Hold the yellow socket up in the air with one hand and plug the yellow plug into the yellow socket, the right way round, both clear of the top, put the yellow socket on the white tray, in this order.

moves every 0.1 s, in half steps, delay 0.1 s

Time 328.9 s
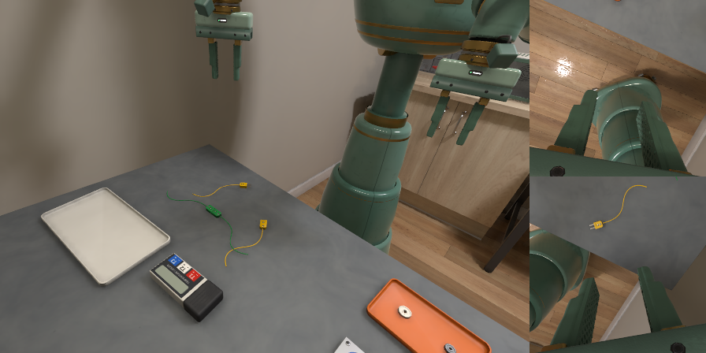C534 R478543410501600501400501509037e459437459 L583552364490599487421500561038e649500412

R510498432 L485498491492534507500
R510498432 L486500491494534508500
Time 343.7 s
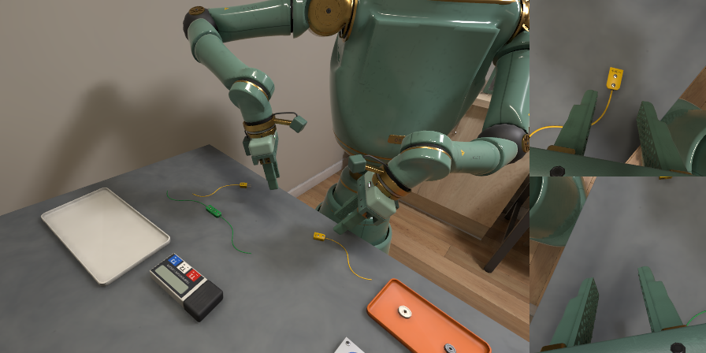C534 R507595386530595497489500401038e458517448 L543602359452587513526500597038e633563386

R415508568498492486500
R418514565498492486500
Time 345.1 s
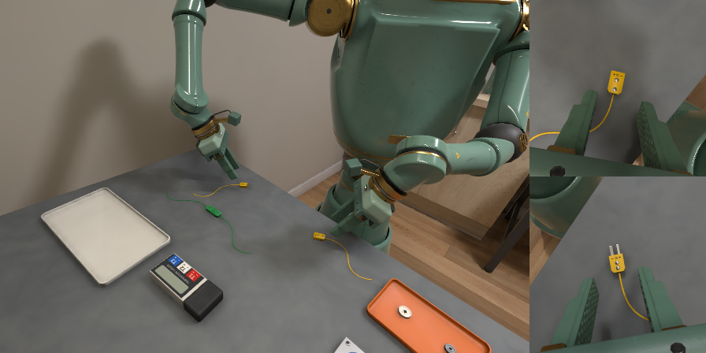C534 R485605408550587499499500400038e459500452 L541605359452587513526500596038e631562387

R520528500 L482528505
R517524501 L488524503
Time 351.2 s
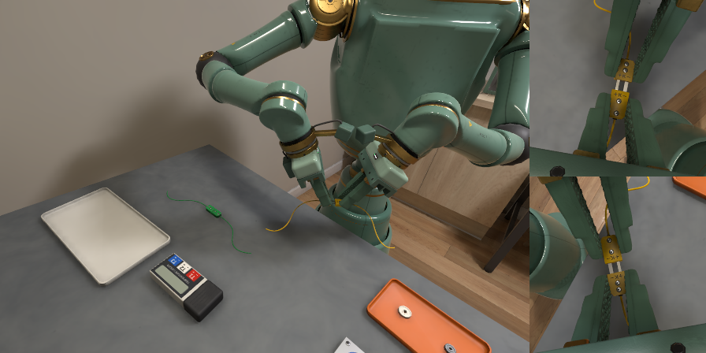C534 R535589362550587495490500400015e469543426 L543589361450587504509500600015e635562384

R516498499500500496500
R520498500
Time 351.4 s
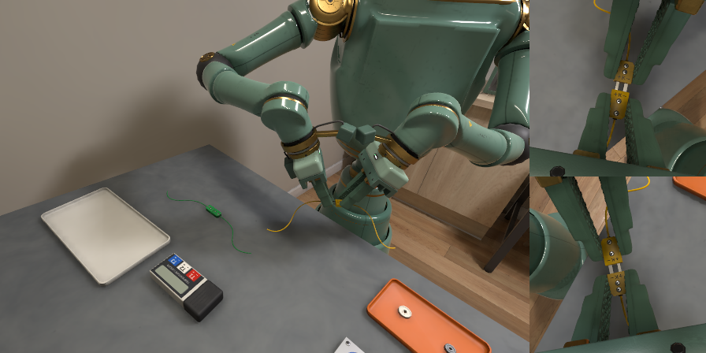C534 R536590362550587495490500400015e470543426 L543589361451587504509500600015e635562384

R520498500
R522498499500498496500
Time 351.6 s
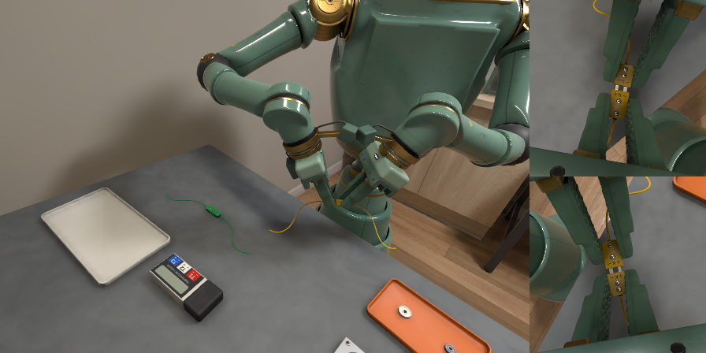C534 R537590362550587495490500400015e470544425 L543589361451587504509500600015e635562384

R524498500499498493500
R526498501
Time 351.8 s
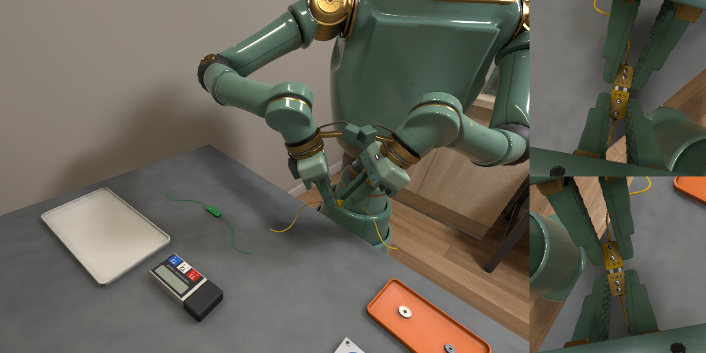C534 R538590362550586495491500400015e471544425 L544589360452587504509500600015e635562384

R522498501
R520498500501500494500
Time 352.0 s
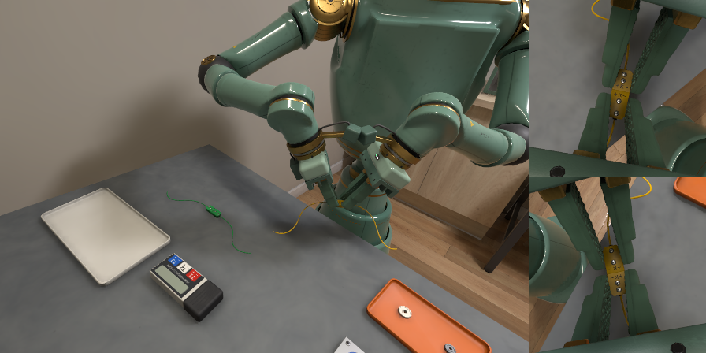C534 R539590362550586495490499400015e471545425 L544589360452588504509500600015e635562384

R510498502
R500498504501500498500
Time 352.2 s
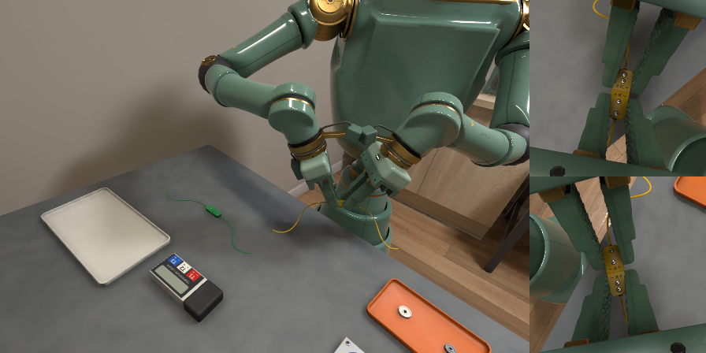C534 R539590361550586495490500400015e471545424 L544589360452588504509500600015e635562384

R491498505500500500500
R489498504501498503500
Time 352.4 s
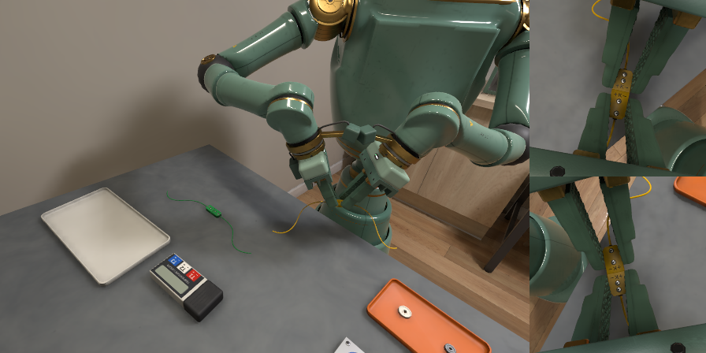C534 R538589362550587495490500400015e471544425 L543589361451587504509500600015e635562384

hold
R500500500500500500500
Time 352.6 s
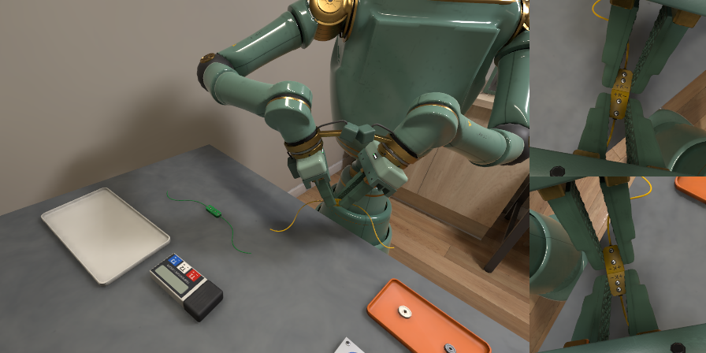C534 R537589362549587496491500400015e470544425 L542589361450587504509500600015e634562384

hold
hold
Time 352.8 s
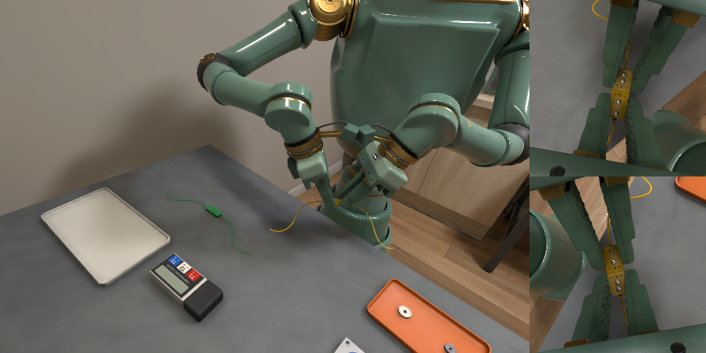C534 R538590362550587496491500400015e470544425 L543589361450587505509500600015e634562384

R500498500
hold
L502500501500500500523
hold
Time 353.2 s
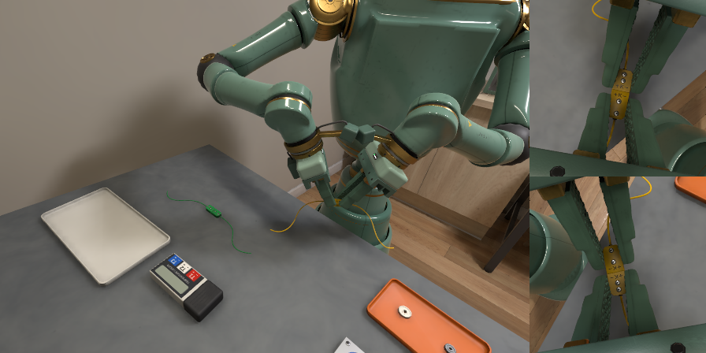C534 R538589362550587496491500400015e470544425 L543589361450587504509500600015e634562384

hold
hold
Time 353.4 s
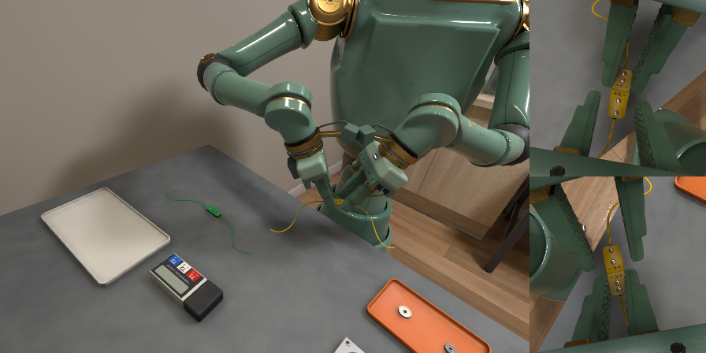C534 R538589362550587495491500400015e470544425 L543589361450587504509500600038e635562384

L502496501
L512480499e505502498
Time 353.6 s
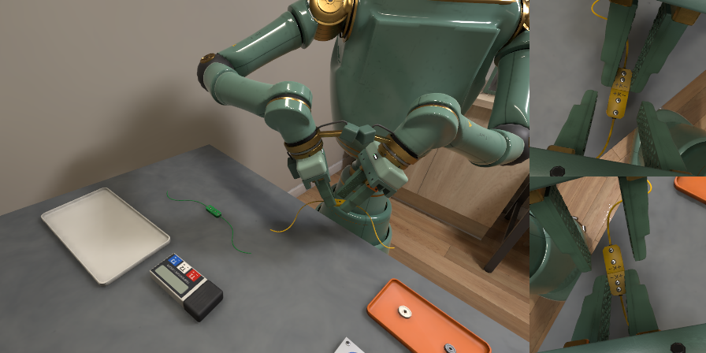C534 R538589362550587495491500400015e470544425 L543589361450587505509500600038e635562384

R497500501 L523462498
R484498501500504500500 L535456496
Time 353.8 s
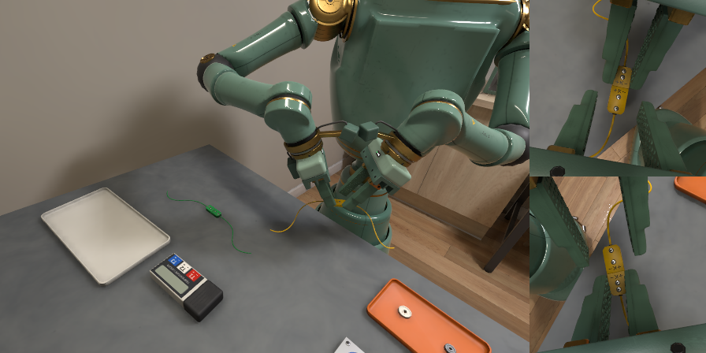C534 R537590362550587495491500400015e470544425 L544586361450587504509500600038e635562384

R465498499500508500500 L539456496
R452498499500510500500 L538468498
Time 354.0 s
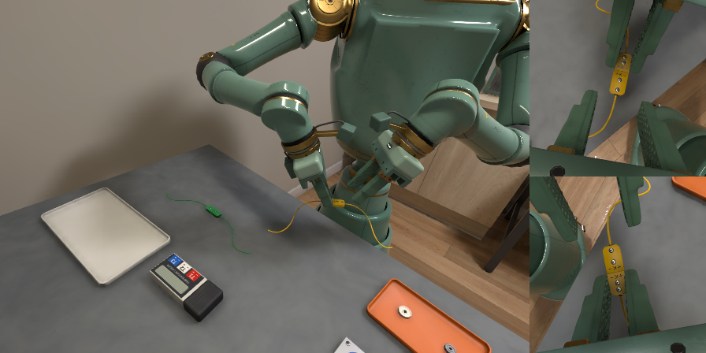C534 R535589362550587494489500401015e470543426 L548581360450586504509500600038e637561382

R441498499500512500500 L534480498
R432498499500514500500 L522492499
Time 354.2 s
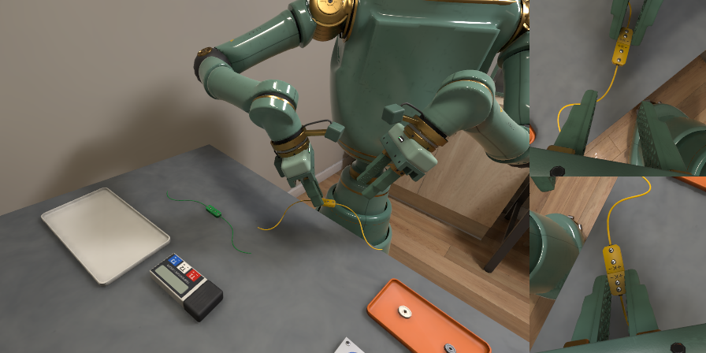C534 R530589362550587493485500401015e468541428 L552579360450587504509500600038e641561381

R424500497500516500500 L509496500
R411498496500518500500
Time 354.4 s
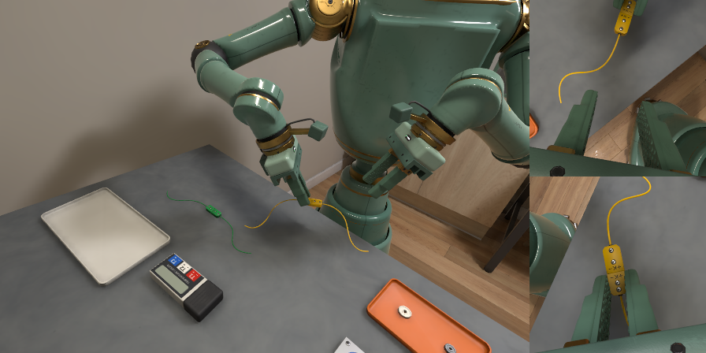C534 R522589361549587490480500402015e466538432 L554578360450587504509500600038e643561380

R403498494499522502500
R396498495499524502500
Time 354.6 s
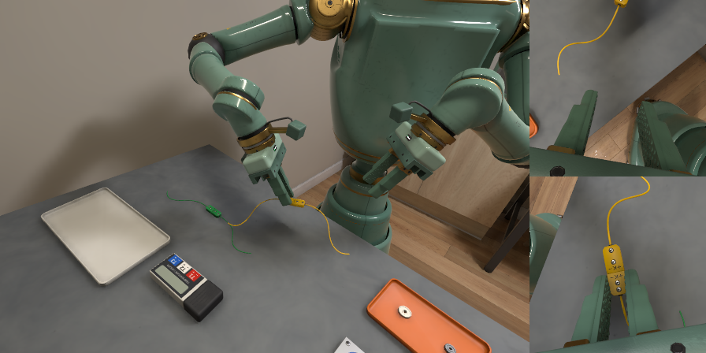C534 R512589361548587487473500404015e463534435 L554578360450587504509500600038e643561380

R393496496500526500500
R389496496500528500500
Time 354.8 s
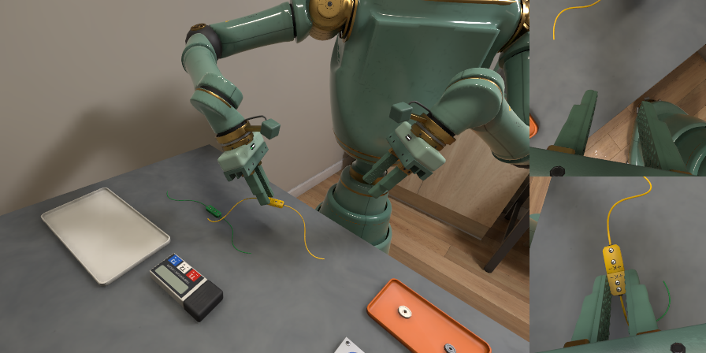C534 R502589360547587482464500407015e461530439 L554578360450587505509500600038e643561380

R388498494500528500500
R388498494499530502500
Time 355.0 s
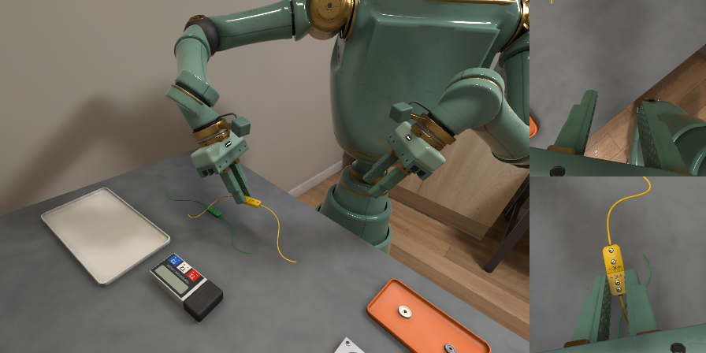C534 R490589359545587478455500411015e460526442 L554578360450587505509500600038e643561380

R390500495499532502500
R387500496499534502500
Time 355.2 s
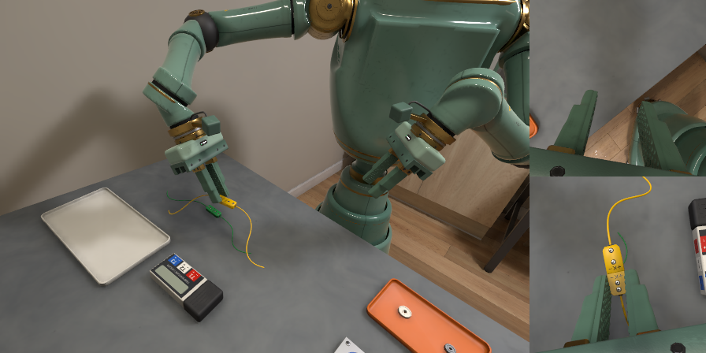C534 R478589359542587473445500416015e459523443 L554578360450587505509500600038e643561380

R387502496500534500500
R390506495500536500500
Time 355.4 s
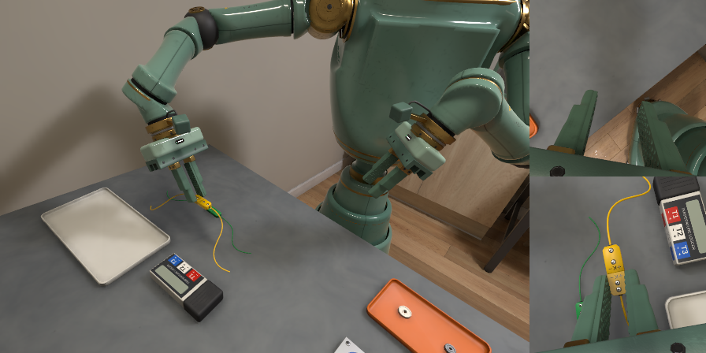C534 R466589358538587468436500423015e459522444 L554578360450587505509500600038e643561380

R396510495500540500500
R405514495499540502500
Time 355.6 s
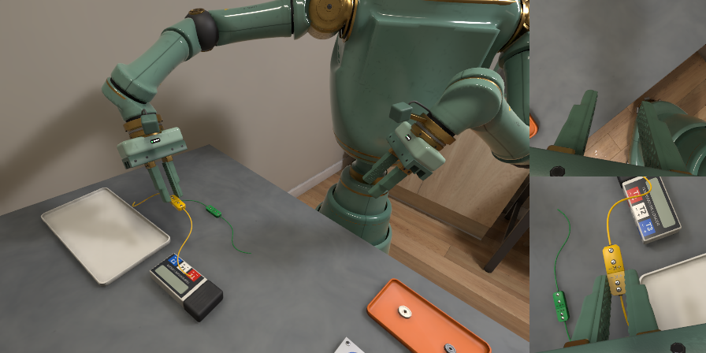C534 R455590357534586463426501433015e459522444 L554578360450587504509500600038e643561380

R411516496499540502500
R423522495499538502500
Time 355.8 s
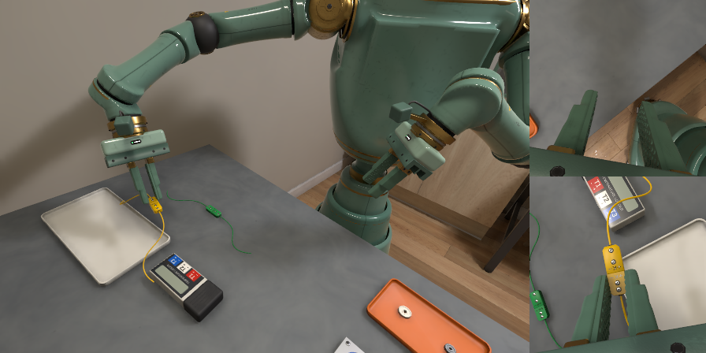C534 R445591357528586459417500444015e460524443 L554578360450587504509500600038e643561380

R432526494499538502500
R444530496500536500500
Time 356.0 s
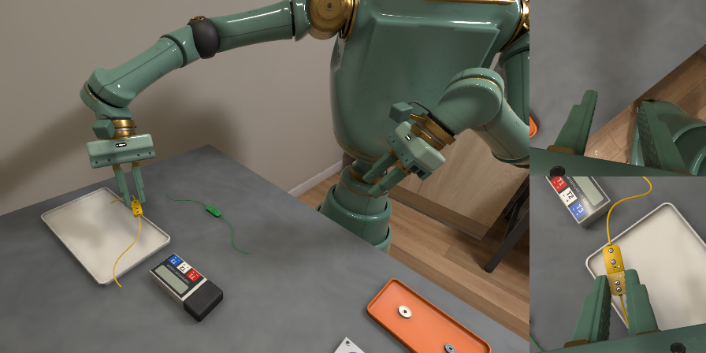C534 R437594357522586455410500456015e460526442 L554578360450587504509500600038e643561380

R453530498500534500500
R464530496499532502500
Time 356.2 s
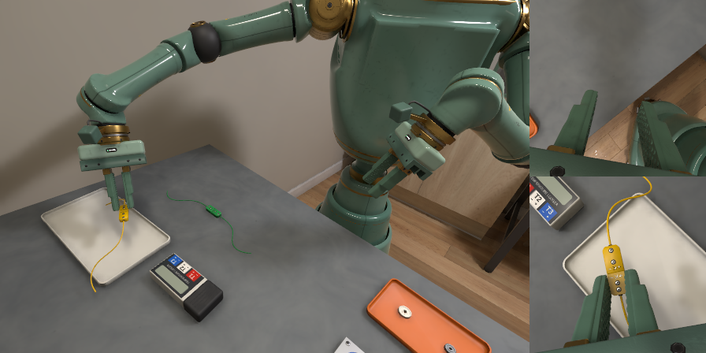C534 R431597356517586453405501467015e461529440 L554578360450587504509500600038e643561380

R473532496499528502500
R480540500502516501500
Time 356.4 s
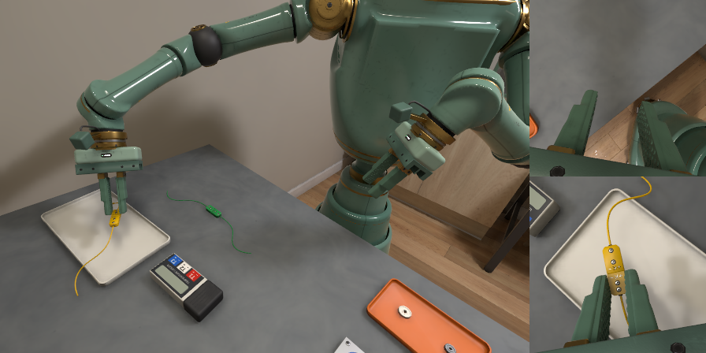C534 R427600356511586451402500478015e462531439 L554578360450587504509500600038e643561380

R483544499500506500500
R490544498
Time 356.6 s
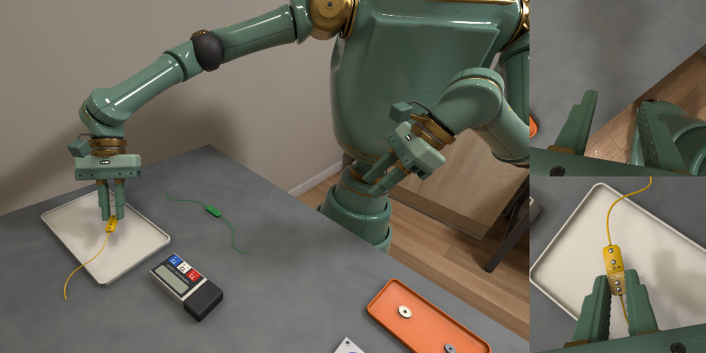C534 R425605356509587451402500483015e463533438 L554578360450587504509500600038e643561380

R496538500
R497528501
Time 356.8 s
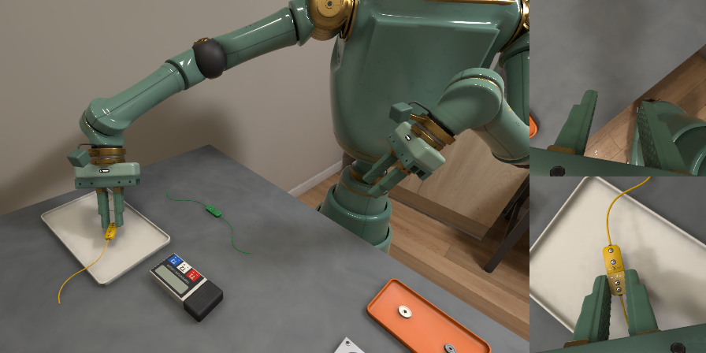C534 R424609356509586450401500483015e464537435 L554578360450587504509500600038e643561380

R500520500
R500512500
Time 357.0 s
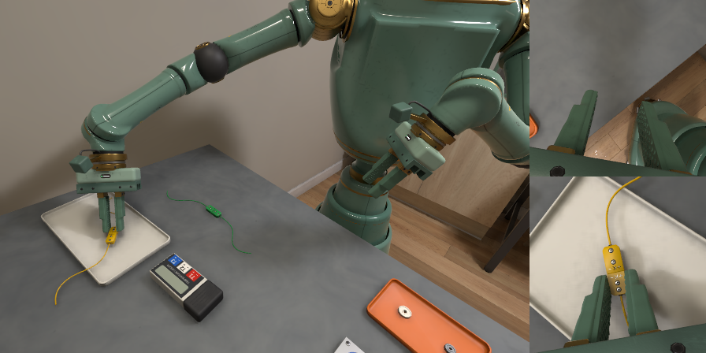C534 R424612356509586450401500483015e466539433 L554578360450587504509500600038e643561380

hold
R502498501
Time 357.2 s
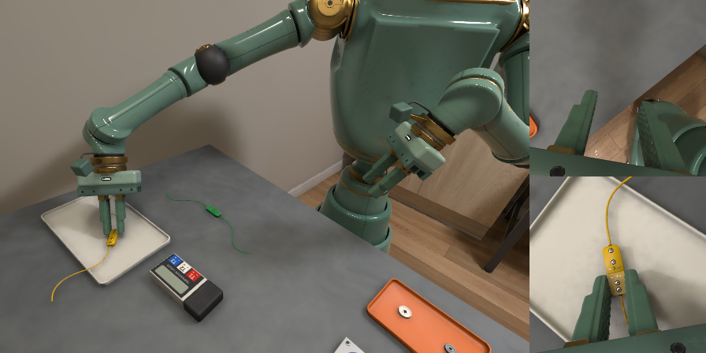C534 R424613356509586450401500483015e466540432 L554578360450587504509500600038e643561380

hold
hold
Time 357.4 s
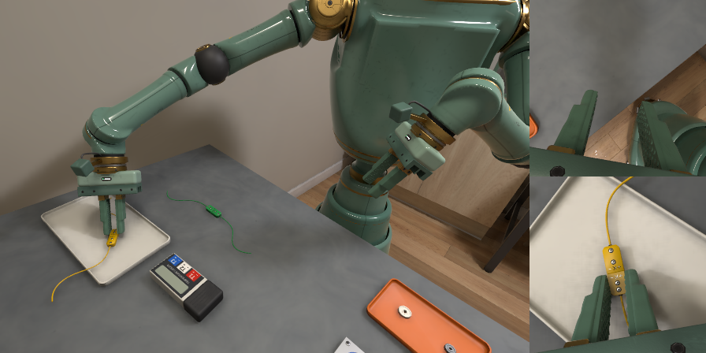C534 R424613356508586450401500483015e466540432 L554578360450587505509500600038e643561380

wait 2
R500498500
R500496500
hold
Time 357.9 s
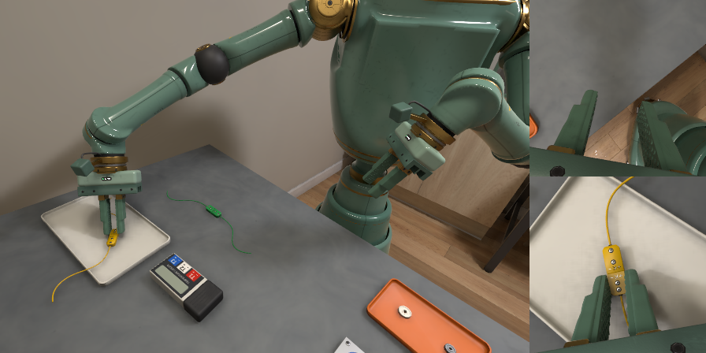C534 R424613356508586450401500483015e466540432 L554578360450587505509500600038e643561380

R499498502
hold
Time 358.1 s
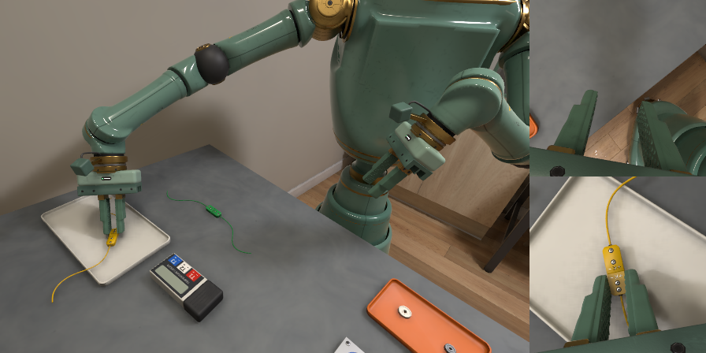C534 R424613356508586450401500483015e466540432 L554578360450587505509500600038e643561380

hold
R500498500500500500523
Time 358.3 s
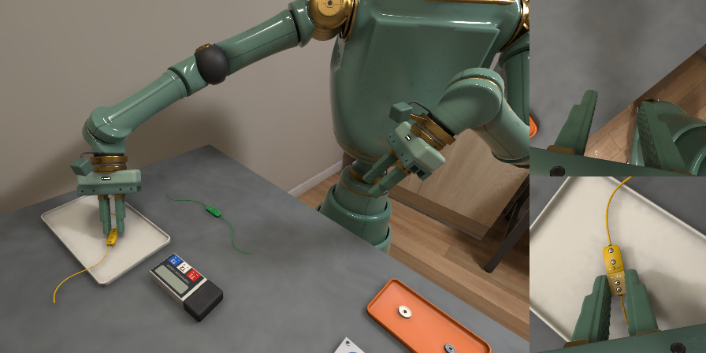C534 R424613356508586450401500483015e466540432 L554578360450587505509500600038e643561380

hold
hold
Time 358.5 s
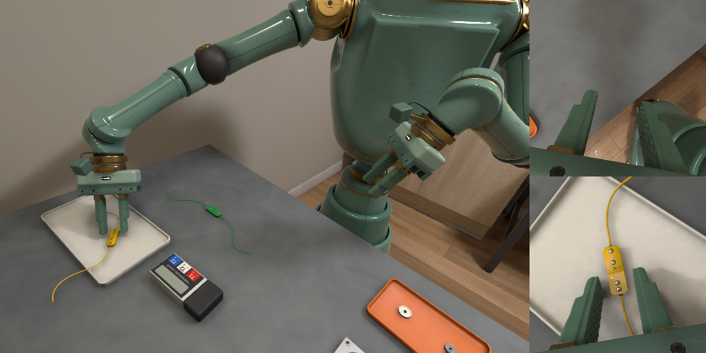C534 R424613356508586450401500483038e466540432 L554578360450587505509500600038e643561380

hold
R502498501
R502490501
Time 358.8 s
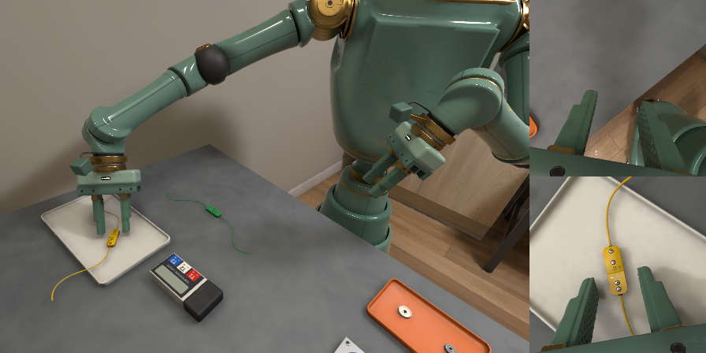C534 R424613356509586450401500483038e466540432 L554578360450587505509500600038e643561380

R501480503
R498468508
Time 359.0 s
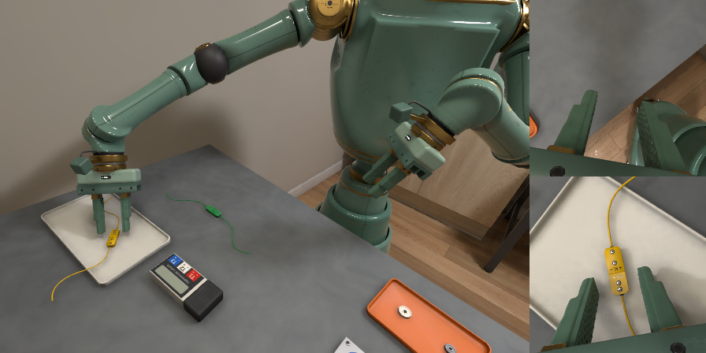C534 R424612356508586450401500483038e466539432 L554578360450587505509500600038e643561380

R499460513
R497450521
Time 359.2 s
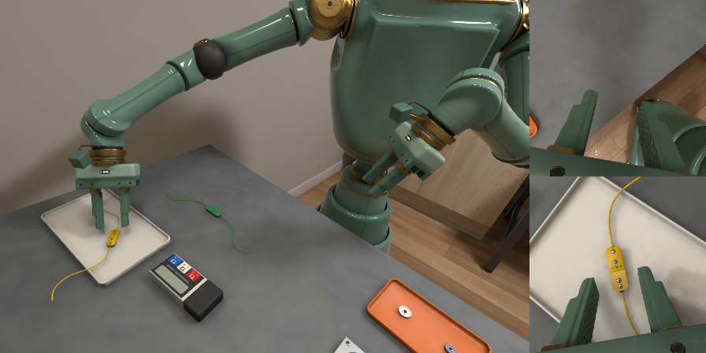C534 R423608357508586450401500483038e465537434 L554578360450587505509500600038e643561380

R496444527
R496440536e479432545
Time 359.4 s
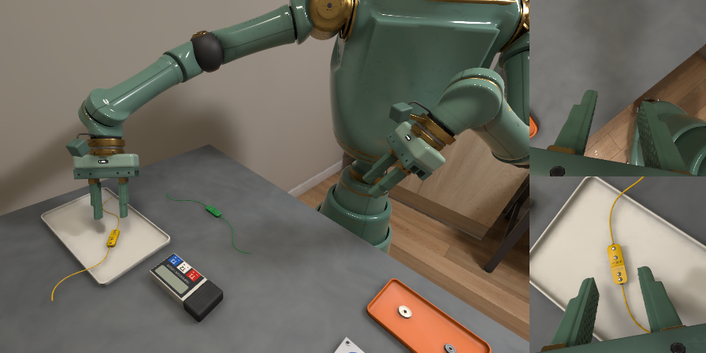C534 R423603359508586450401500483038e463534438 L554578360450587505509500600038e643561380

R495442539
R496450538
